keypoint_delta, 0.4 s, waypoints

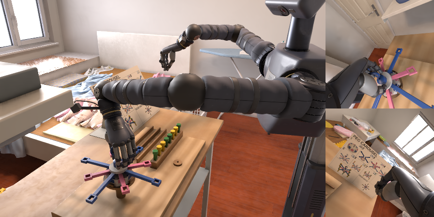R 14 339 1240, -13 99 4, -93 -14 35, 0, tips 14 39 123, 21 48 125, 4 50 125, -12 51 122, -28 53 109. L -145 480 659, 0 100 0, -49 0 87, 34, tips 15 -22 124, 21 -71 126, 4 -71 126, -13 -71 122, -27 -73 109. Base. Camera 1486, 0 41 91, 100 0 0

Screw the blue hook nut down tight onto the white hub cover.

R500500501t501504499i500502500m500500500r500501500l500500500 L500502501506500490495500509t500495500i500506500m500506500r500506500l500505500 B500500500
